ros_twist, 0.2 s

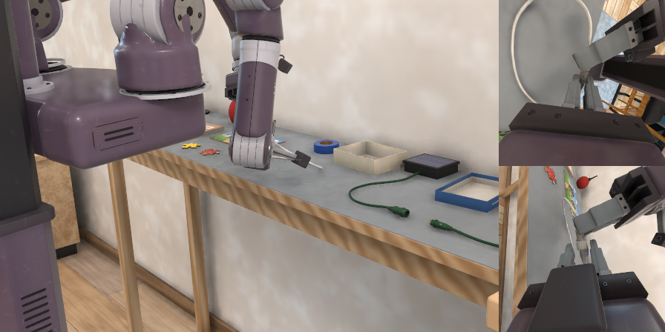R 431 -21 76, 78 60 -20, 26 -1 97, 32. L 429 22 85, -34 -27 -90, -94 1 35, 12. Base. Camera -501 -925 413, 67 68 -29, 70 -71 -6

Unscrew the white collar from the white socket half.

right_twist: {linear: {x: 0.002, y: 0.002, z: -0.004}, angular: {x: 0.06, y: 1.34, z: -0.01}}
right_gripper: {position: 0.032}
left_twist: {linear: {x: -0.003, y: -0.004, z: 0.002}, angular: {x: -0.02, y: -0.50, z: 0.01}}
left_gripper: {position: 0.000}
cmd_vel: {linear: {x: 0.000, y: 0.000}, angular: {z: 0.00}}
